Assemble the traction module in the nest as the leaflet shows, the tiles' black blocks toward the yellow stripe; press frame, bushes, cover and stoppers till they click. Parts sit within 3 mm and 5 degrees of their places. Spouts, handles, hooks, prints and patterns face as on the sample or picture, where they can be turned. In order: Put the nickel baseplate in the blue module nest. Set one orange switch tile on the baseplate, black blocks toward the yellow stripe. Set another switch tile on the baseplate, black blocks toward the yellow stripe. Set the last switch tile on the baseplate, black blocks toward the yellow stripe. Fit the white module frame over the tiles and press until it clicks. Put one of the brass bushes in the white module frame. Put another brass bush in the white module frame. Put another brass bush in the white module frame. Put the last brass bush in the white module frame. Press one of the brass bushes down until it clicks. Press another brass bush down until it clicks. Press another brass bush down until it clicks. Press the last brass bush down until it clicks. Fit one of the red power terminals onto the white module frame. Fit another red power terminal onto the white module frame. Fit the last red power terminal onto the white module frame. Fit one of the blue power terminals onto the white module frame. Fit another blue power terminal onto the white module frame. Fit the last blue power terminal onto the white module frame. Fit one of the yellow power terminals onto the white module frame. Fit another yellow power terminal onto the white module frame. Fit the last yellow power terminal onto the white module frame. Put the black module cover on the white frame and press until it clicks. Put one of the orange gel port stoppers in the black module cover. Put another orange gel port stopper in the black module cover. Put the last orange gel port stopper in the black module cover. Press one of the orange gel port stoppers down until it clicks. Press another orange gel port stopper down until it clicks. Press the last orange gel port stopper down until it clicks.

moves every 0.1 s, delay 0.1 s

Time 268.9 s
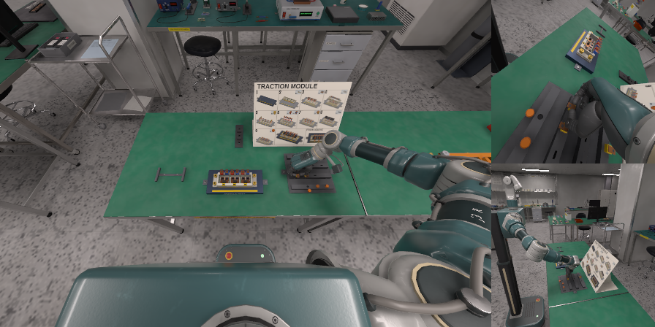C560 R557666330506599487400506499004t518532607i518558608m507543574r491540566l479539559e609574278 E500560

Rt500503499m500500497r500500497l501500497
Ri501496498m500500497r499500497
Rm500500497l500501498
Rm500500497r500501498
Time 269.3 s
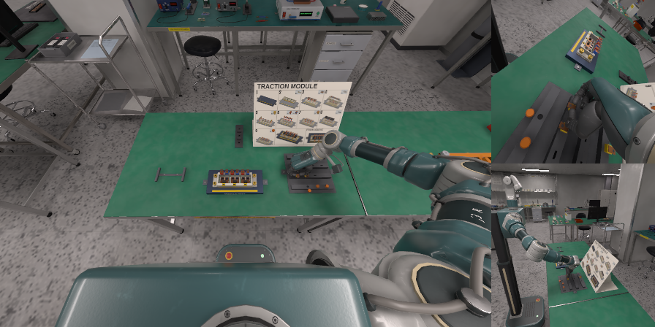C560 R557666330506599487400505499003t518533606i518559608m507543570r490540562l479539556e609574278 E500560

R499497499
R499491499
R499484499e503491500
R499480499
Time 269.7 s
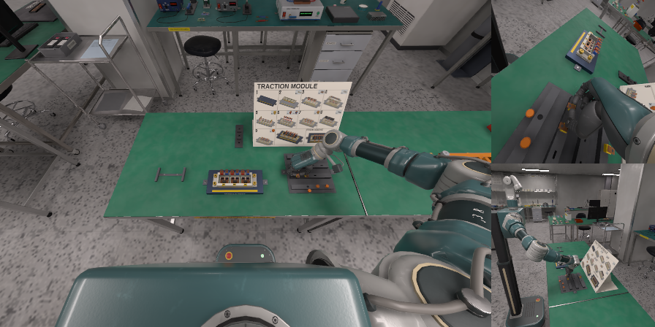C560 R557664329506599487400505499003t518533606i519558608m507543567r490541560l478540554e609574277 E500560

R495476498
R487471497
R476469496
R463475494
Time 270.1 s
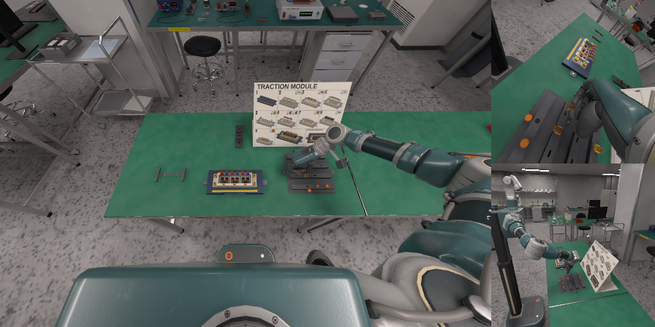C560 R555655329505599487400505499003t518533606i519558608m507543567r490541560l478540554e611569276 E500560

R455485492e493497513
R451492492e489499518
R453497492
R456499492
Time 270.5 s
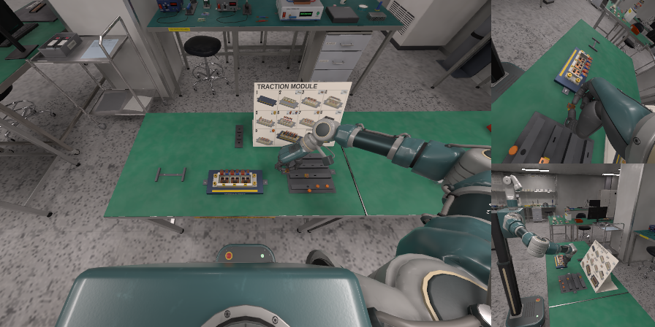C560 R538648327506599487400506499003t518533606i519558608m507543567r490541560l478540554e609567281 E500560

R461500492
R464499493
R466499493
R467499494e485502516
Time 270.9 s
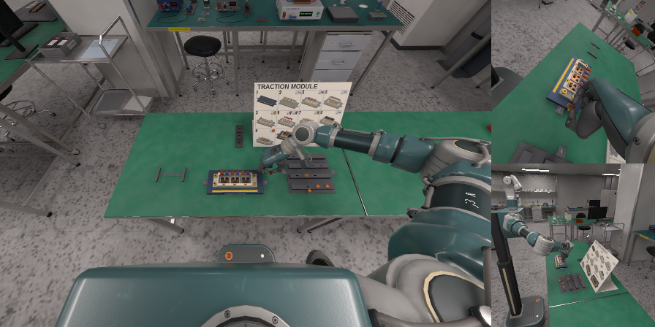C560 R522648324506599487400506499003t518533606i519558608m507543567r490541560l478540554e603569288 E500560

R468500494e485501516
R468500495
R468499494
R468499494
